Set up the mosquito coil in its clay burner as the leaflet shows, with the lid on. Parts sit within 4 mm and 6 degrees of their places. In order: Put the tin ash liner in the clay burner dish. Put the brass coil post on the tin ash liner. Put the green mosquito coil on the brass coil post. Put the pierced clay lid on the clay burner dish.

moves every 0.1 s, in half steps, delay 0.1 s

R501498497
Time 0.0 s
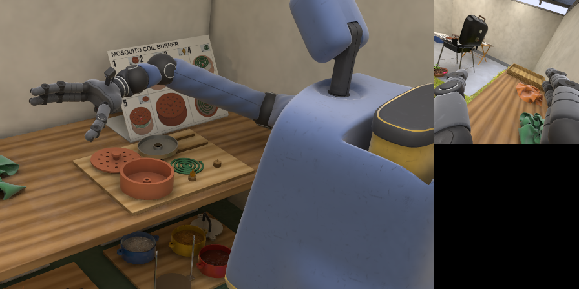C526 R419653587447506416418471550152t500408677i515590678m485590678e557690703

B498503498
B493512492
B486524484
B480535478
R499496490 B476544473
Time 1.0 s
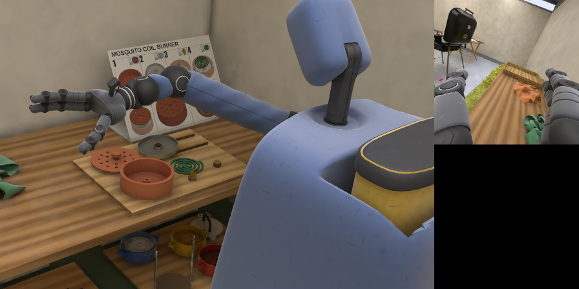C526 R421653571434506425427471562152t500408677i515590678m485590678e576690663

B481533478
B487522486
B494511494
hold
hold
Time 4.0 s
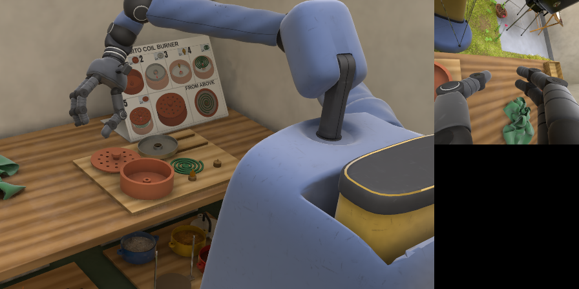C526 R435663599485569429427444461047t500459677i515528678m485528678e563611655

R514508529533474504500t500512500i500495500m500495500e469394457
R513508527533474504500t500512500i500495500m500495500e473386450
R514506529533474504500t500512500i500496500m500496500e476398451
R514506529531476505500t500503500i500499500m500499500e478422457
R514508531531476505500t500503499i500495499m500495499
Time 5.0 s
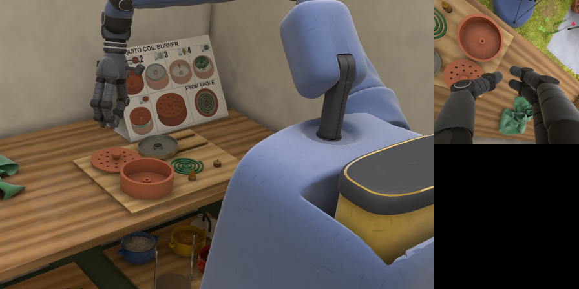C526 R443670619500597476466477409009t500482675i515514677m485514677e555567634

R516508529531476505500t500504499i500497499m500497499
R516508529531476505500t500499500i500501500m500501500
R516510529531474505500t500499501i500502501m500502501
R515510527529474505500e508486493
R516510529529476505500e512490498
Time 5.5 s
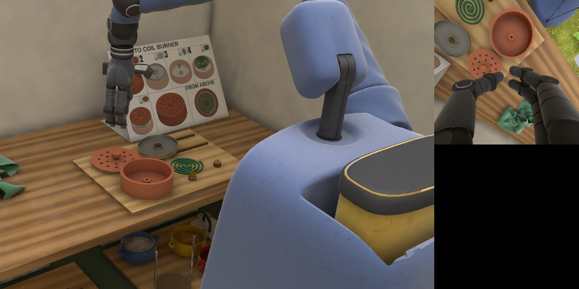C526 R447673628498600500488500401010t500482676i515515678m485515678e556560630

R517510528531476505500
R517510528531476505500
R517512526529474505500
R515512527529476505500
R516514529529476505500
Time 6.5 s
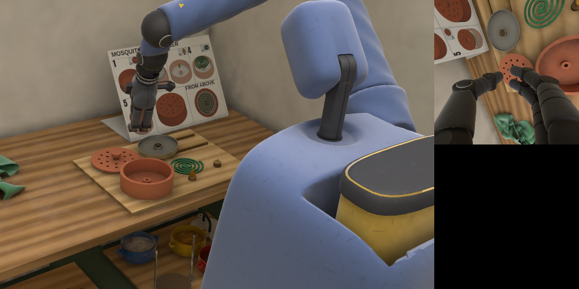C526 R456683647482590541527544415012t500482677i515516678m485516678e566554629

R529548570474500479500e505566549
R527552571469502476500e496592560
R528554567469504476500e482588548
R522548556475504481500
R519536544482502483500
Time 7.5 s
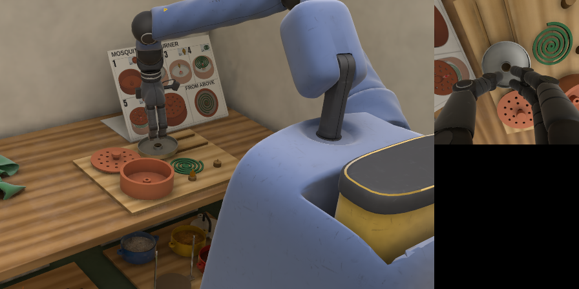C526 R467703673509599507534504406012t500482677i515516678m485516678e561578643

hold
hold
hold
R500496494
R500494494
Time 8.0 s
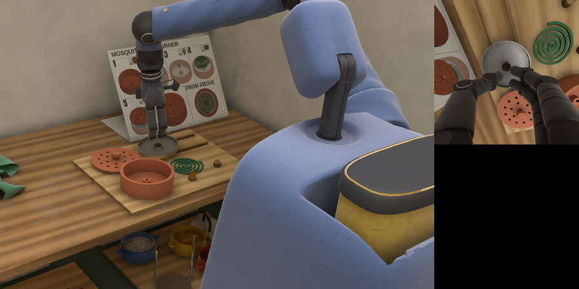C526 R467703673508599507534504406012t500482677i515516678m485516678e561579643

hold
R499496496
hold
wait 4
R502504499
R505514503
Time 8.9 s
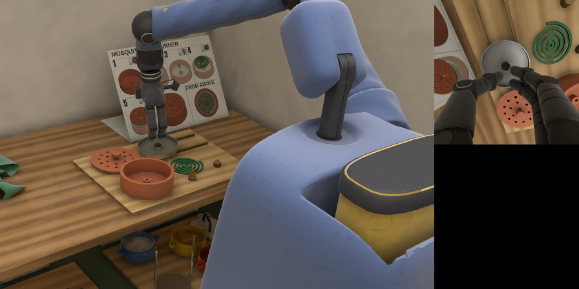C526 R467703673508599507534504406012t500482677i515516678m485516678e561579643

R508520504
R509520503
R507518502
R504514501
R502512499
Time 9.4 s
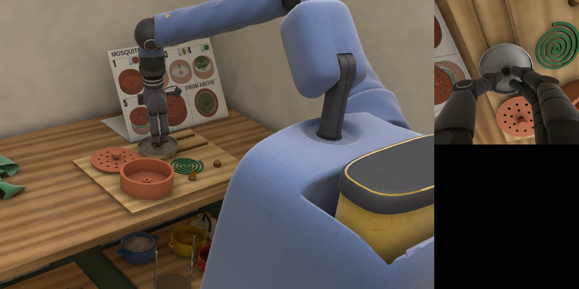C526 R469708674508599507534504406012t500482677i515516678m485516678e562582645

R502510499
R502508499
R501504497
hold
hold
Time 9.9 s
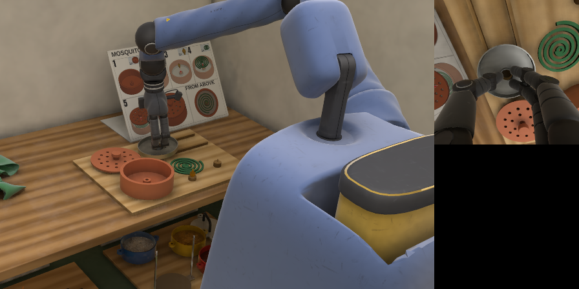C526 R469711674508599507534504406012t500482677i515516678m485516678e562584646

Rt500504500i500496500m500496500
Rt500505500i500495500m500495500
Rt500505500i500495500m500495500
Rt500505500i500498500m500494500
Rt500505500i500499499m500499499
Rt500501500i500497499m500498499
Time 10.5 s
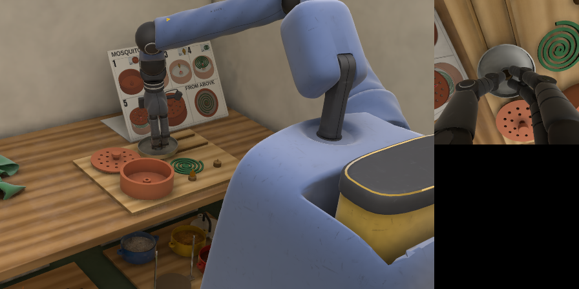C526 R469711674508599507534504406003t500487677i515513679m485512679e562583646

Rt500503498i500495498m500496498
Rt500505497i500493497m500493497
hold
Rm500494498
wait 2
R499494498500498500500
R499486498500496500500
R500472494498492501500
R500460487498486501500e503478491
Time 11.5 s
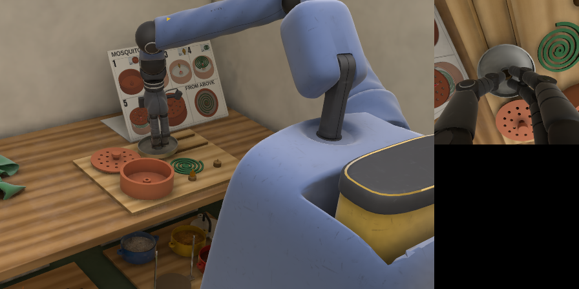C526 R469710674508599507535504406003t500486677i515513678m485512679e562583646

R498452475498482501500e506468487
R497446463498478501500
R499448450496472501500
R497452438494468502500
R497466425494468502500
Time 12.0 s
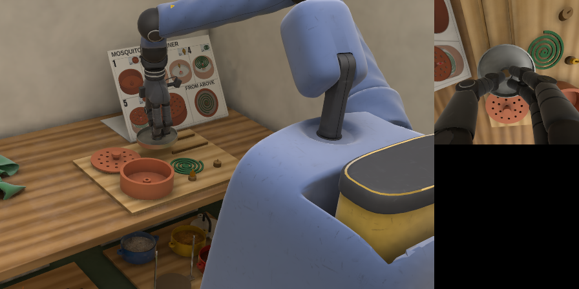C526 R469698667506600506552502415003t500486677i515513678m485512679e566574642

R496480415496468501500
R496488411496466501500e503484491
R496494409494466502500e501484489
R496498409494468502500
R496498409494468500500
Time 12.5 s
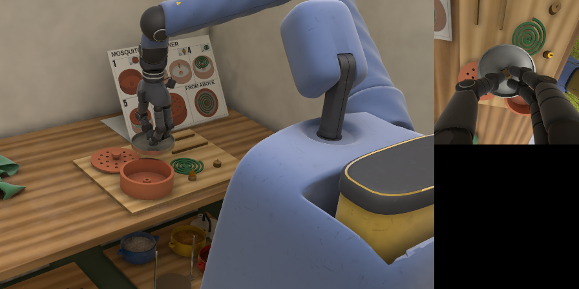C526 R468693642502600504578501438003t500486677i515513678m485511679e569566638

R495502413494468500500
R496508422496472501500
R497512438496478501500
R498514454496482501500
R500512473496488501500
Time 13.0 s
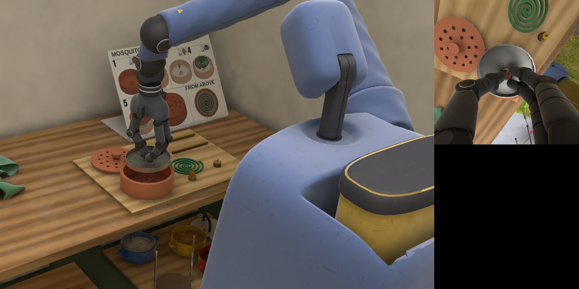C526 R467695623501600502591500458003t500486677i515513678m485511679e567565637

R500506485498492501500
R499502492
hold
hold
hold
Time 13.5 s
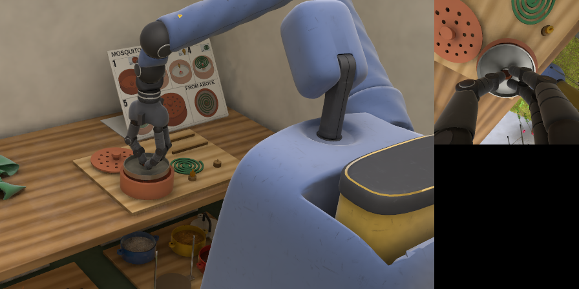C526 R467697619500600500593500464003t500486677i515513678m485511679e566566638

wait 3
R501502497
R503510497
R503526497e494514506
R501536496
R499530496
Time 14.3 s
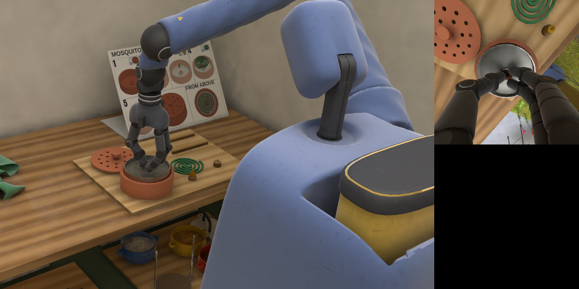C526 R468701619500600500593500464003t500486677i515513678m485511679e565568638

R499518498
R501508497
hold
hold
hold
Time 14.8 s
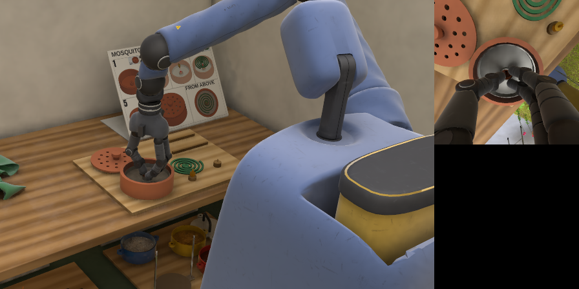C526 R468706619500600500593500464003t500486677i515513678m485511679e564571640

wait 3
R499500498499500503500
R501502497497500505500
R501504497
R499504496
R499506496
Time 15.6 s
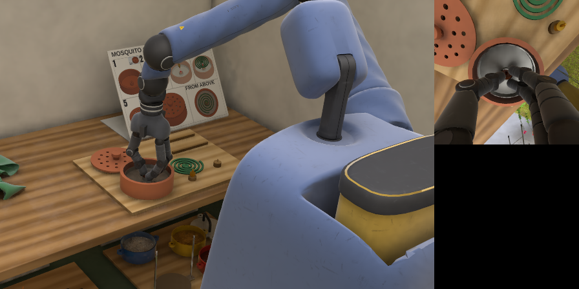C526 R468707619498600499593501464003t500486677i515513678m485511679e566572641

R499506496
R501506497
R501504497
R499504498
hold
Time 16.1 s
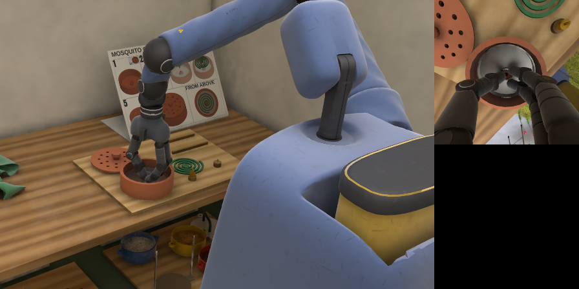C526 R468709619498600499593501464003t500486677i515513678m485511679e565574642

R499500496t500505498i500495498m500495498
Rt500502499i500498499m500499499
Rt500498500i500501500m500502500
Rt500497500i500503500m500504500
Rt500497500m500504500
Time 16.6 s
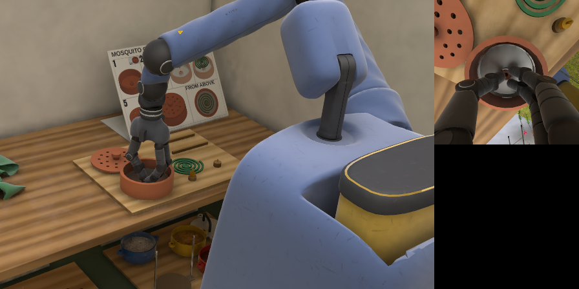C526 R468710619498600499593501464004t500486677i515513678m485512678e565574642

hold
hold
hold
R499484498500498500500
R502470499501494502500t500497500i500503500m500503500
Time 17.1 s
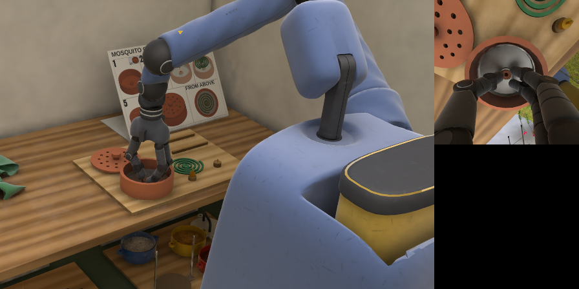C526 R468710619498600499593501464010t500483677i515515678m485515678e565574642

R509452501508490504500e524468488
R518446503514488506500t500498500m500502500e532456483
R520454504523488512500e537460486
R523472507528490516500e539470492
R532484513530490515500
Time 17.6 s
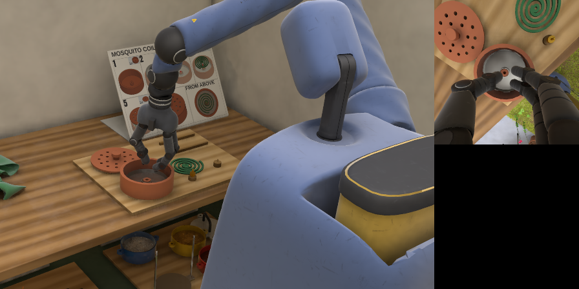C526 R472698621488598514596515476015t500480677i515518678m485518678e574563638

R543490517530490514500
R564496530521488508500
R580500539511484501500
R576504541494484489500e593542535
R559510533481486481500e569554537
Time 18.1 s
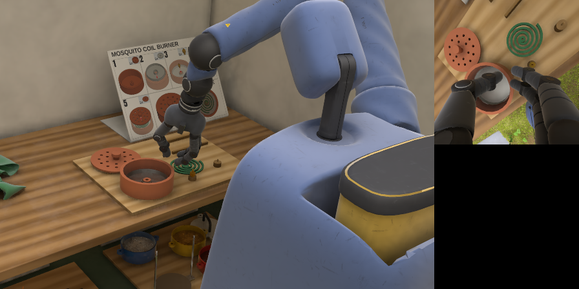C526 R487697630481595526597523490015t500480677i515518678m485518678e589562640

R540514525476490476500
R527514519474492479500
R519514513475492483500
R518516509481492485500e500536519
R514516506488494489500e500542521
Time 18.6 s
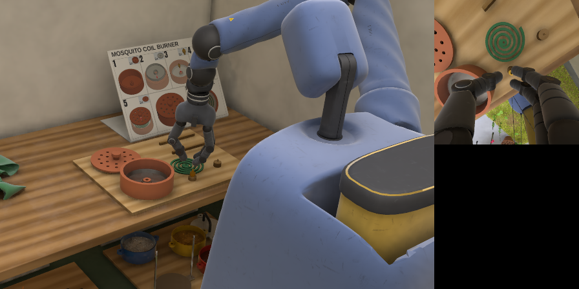C526 R497702636497600502600503497015t500480677i515518678m485518678e599573647

R512516505494496496500e506540519
R504506501499498498500e504522511
R501500497
hold
hold
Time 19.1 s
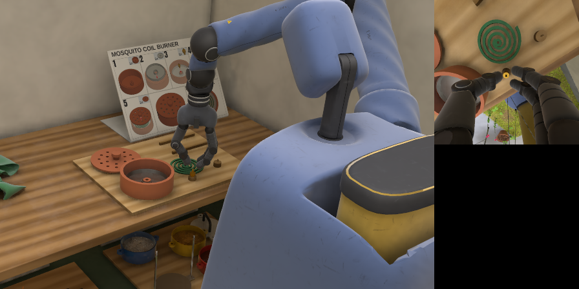C526 R499705637500600500600500499015t500480677i515518678m485518678e600578649

hold
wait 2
R499508496
R499520496
R499528498
R499528498
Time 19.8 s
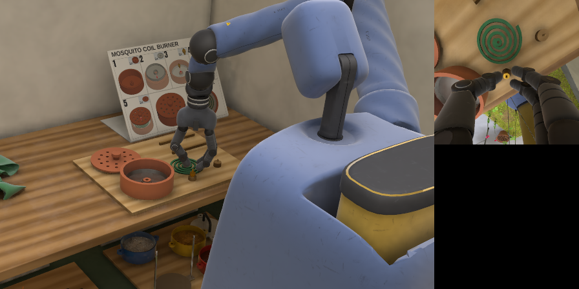C526 R499707637500600500600500499015t500480677i515518678m485518678e599579650

R501522497
R501514497
hold
hold
Rt500504500i500495500m500495500
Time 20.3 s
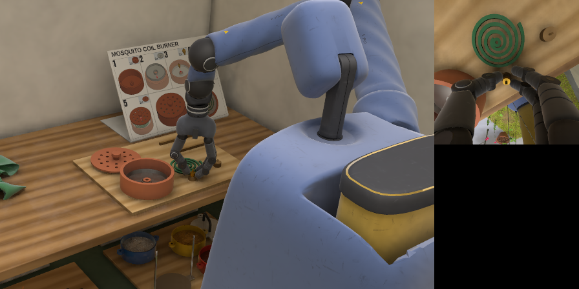C526 R499713637500600500600500499015t500480677i515518678m485518678e598583651

Rt500505500
R499498498t500505500i500494500m500494500
Rt500500499i500494500m500499500
Rt500499500i500494500
Ri500494500
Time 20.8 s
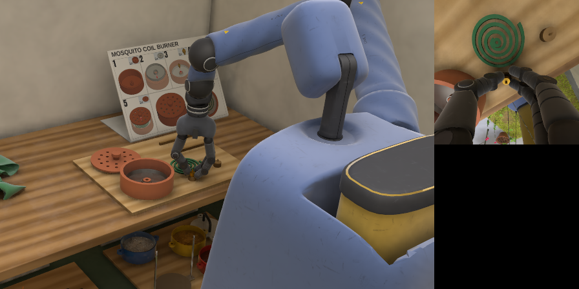C526 R499713637500600500600500499008t500484677i515512678m485516679e598583651

Rt500504499i500499499m500495498
Rt500507498i500499498m500494498
hold
Rt500506498i500499499m500494498
Rm500493498
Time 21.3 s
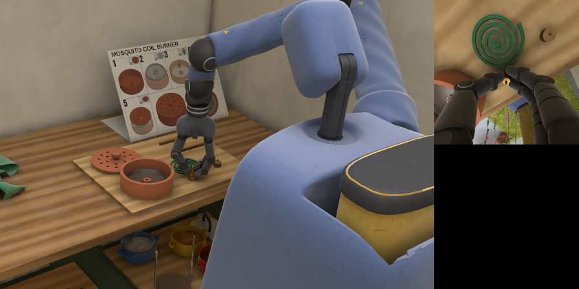C526 R499713637500600500600500499004t500485676i515508677m485515679e598583651

hold
hold
R499488496
R499478496500498500500
R499468496500496500500
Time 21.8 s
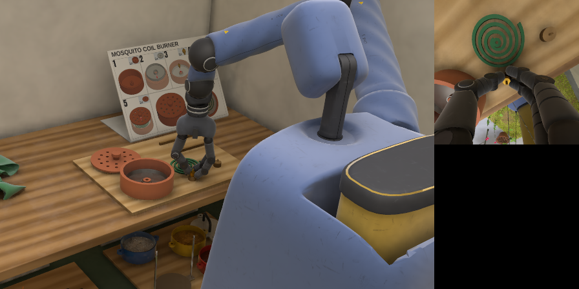C526 R499712637500600500600500499004t500485676i515507676m485516679e598583651

R497462497500492500500e505478490
R494454496499484498500
R489448493501474497500
R479450488502468499500
R467458483502464499500
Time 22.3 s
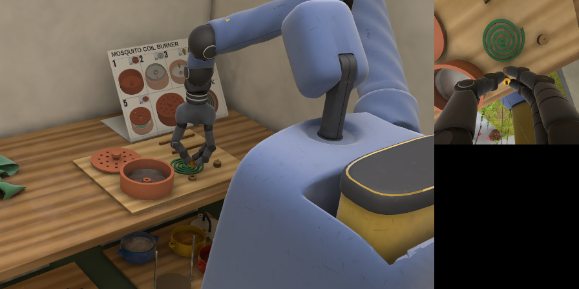C526 R498702636500600500599500512004t500485676i515507676m485516679e598576648

R450470474499462498500
R435480466499462498500e429478483
R430492464501462497500
R430496464502462499500
R435502466500462500500
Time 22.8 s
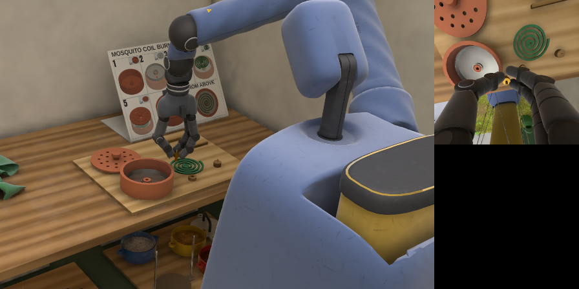C526 R483695629502600501589498546004t500485676i515507676m485516679e583568643

R437506468500462500500
R447518473502464499500e437502487
R459530477502466499500e446508490
R472534484500472500500e461516498
R482534489500478500500
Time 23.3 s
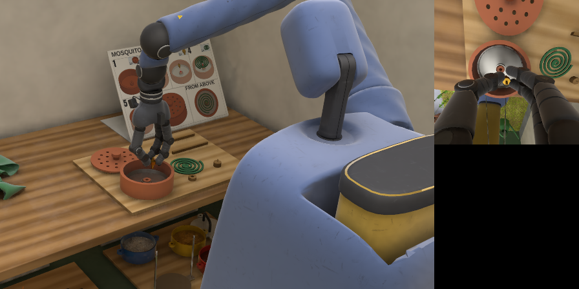C526 R468700622502600503568496573004t500485676i515507676m485516679e565568638

R489524493501484502500
R494514494501490502500
hold
R501500496
hold
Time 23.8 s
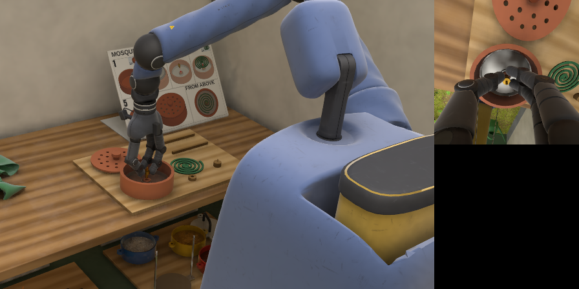C526 R465706621502600503558497582004t500485676i515507676m485516679e560571639

R499498498
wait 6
R501498497
R503502495
R501504496
R499506498
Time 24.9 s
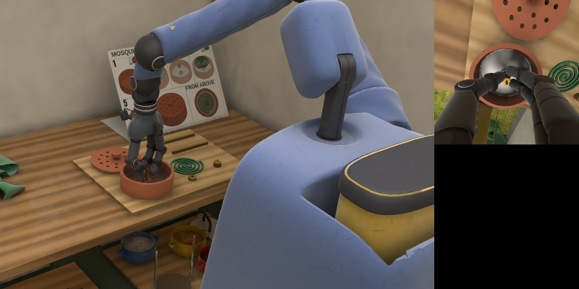C526 R466707620502600503558497581004t500485676i515507676m485516679e560571639

R499506498
R501506497
R501506496
R499504496t500504499m500492497
R499502498
